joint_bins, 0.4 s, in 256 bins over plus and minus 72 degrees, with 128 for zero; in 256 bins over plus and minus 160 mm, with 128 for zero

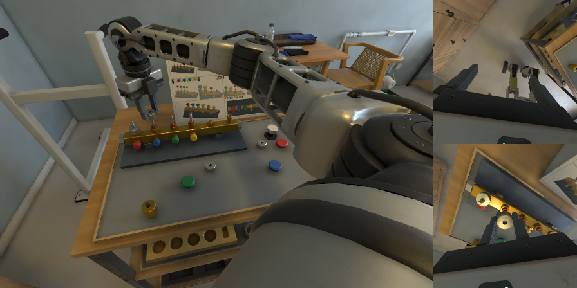R joints 86 36 -79 65 -96 97 -161, 564 -265 956, 0 0 -100, 16 -99 0, 31. L joints -25 125 38 115 122 -83 43, 364 275 1073, 0 0 -100, 0 -100 0, 110. Torso joints 391. Base. Head -47 43. Camera 97 -60 1269, 50 -53 -69, -73 -69 0

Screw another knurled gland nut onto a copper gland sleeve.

123 128 127 128 126 123 124 59 128 128 128 128 128 128 128 255 128 128 128 128 128 128
